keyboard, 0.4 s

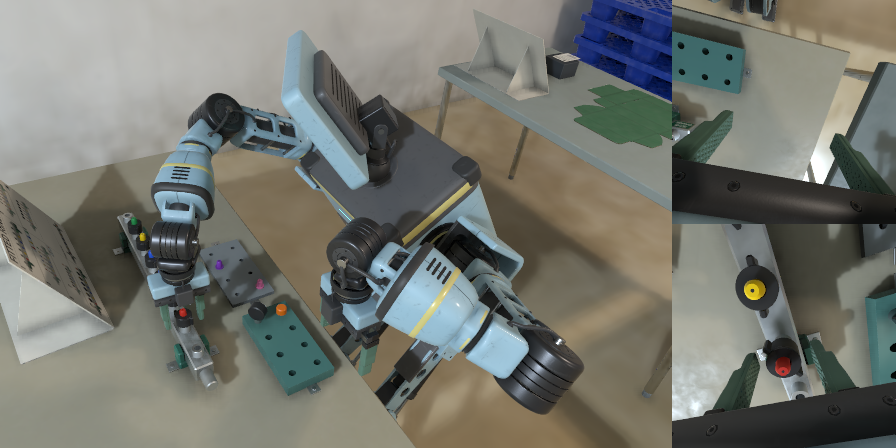R -247 896 829, 1 100 0, 89 -1 46, 58. L 74 737 645, 0 100 0, 53 0 -85, 110. Base. Camera 994, 5 60 80, 100 -8 0

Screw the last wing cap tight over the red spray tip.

R> a1 k1 q41
